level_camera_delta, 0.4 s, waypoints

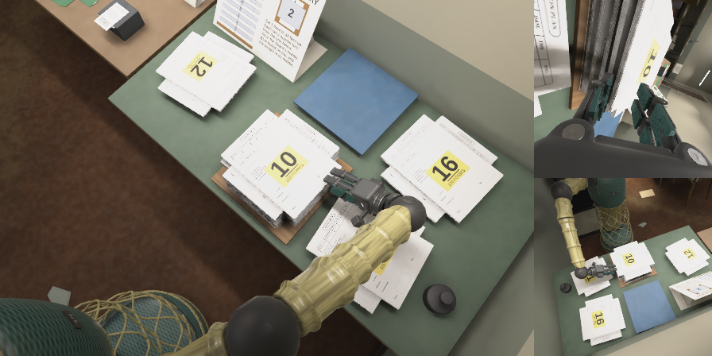R 129 1014 365, -62 54 56, -40 -84 36, 42. Base. Camera 1160, -6 93 35, 100 7 0

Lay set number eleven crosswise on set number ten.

R517466483500500500518 B500500501
